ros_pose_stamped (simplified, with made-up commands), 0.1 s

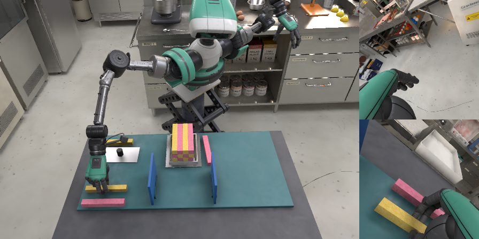R 312 -783 35, 5 -5 -100, 75 -66 7, 16, tips 15 31 124, 24 62 125, 6 62 125, -10 42 56, -22 42 51. L 337 312 249, 0 0 -100, -100 0 0, 96, tips 15 12 123, 21 -106 124, 4 -106 125, -13 -107 122, -28 -104 102. Base. Camera 1005 -956 933, -58 47 -66, 66 75 -5
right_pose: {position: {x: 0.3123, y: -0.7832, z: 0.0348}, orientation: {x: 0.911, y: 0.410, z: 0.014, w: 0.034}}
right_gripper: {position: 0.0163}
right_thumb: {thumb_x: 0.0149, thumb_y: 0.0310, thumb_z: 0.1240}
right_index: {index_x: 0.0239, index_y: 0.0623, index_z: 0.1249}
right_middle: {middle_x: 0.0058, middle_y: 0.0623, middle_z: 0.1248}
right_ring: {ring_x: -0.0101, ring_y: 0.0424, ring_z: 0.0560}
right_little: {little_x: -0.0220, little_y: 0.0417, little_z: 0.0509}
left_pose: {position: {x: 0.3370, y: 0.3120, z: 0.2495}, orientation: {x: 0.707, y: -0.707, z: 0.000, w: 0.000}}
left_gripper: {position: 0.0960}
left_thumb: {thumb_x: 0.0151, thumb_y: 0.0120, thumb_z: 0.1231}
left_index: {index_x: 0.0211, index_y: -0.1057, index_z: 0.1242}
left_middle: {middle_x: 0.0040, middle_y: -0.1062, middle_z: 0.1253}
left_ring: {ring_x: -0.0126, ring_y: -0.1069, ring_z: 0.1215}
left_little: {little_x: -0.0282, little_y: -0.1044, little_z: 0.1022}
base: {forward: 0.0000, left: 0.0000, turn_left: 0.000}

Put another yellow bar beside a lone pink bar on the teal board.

right_pose: {position: {x: 0.3115, y: -0.7830, z: 0.0344}, orientation: {x: 0.911, y: 0.410, z: 0.014, w: 0.034}}
right_gripper: {position: 0.0185}
right_thumb: {thumb_x: 0.0150, thumb_y: 0.0308, thumb_z: 0.1236}
right_index: {index_x: 0.0238, index_y: 0.0635, index_z: 0.1248}
right_middle: {middle_x: 0.0058, middle_y: 0.0637, middle_z: 0.1246}
right_ring: {ring_x: -0.0105, ring_y: 0.0419, ring_z: 0.0565}
right_little: {little_x: -0.0214, little_y: 0.0417, little_z: 0.0516}
left_pose: {position: {x: 0.3372, y: 0.3121, z: 0.2494}, orientation: {x: 0.707, y: -0.707, z: 0.000, w: 0.000}}
